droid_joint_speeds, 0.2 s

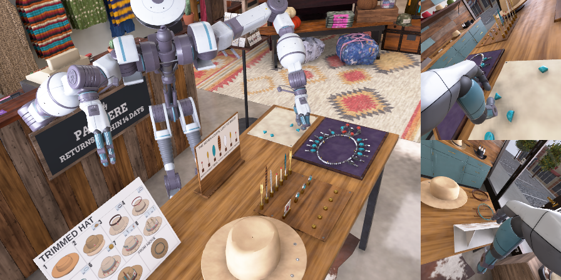R joints 96 59 -46 110 -115 94 -140, 720 -325 388, 0 0 -100, 100 0 0, 119, tips 21 -14 152, 30 130 154, 6 130 155. L joints 85 116 -103 123 61 -12 20, 371 597 22, 6 0 -100, -99 10 -6, 10, tips 24 -37 134, 26 -80 136, 9 -55 93. Torso joints 480. Base. Camera 1797 -195 1067, -81 17 -56, 27 96 -10

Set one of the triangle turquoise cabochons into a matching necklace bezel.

[0.00, 0.00, 0.00, 0.00, 0.00, 0.00, 0.00, 0.00, 0.000, 0.000, 0.000, 0.000, 0.000, 0.000, 0.000, 0.000, 0.000, 0.28, -0.02, -0.27, 0.02, -0.29, -0.08, 0.20, 0.92, 0.000, 0.000, 0.000, 0.000, 0.000, 0.000, 0.000, 0.000, 0.000, 0.000, 0.000, 0.000, 0.00]
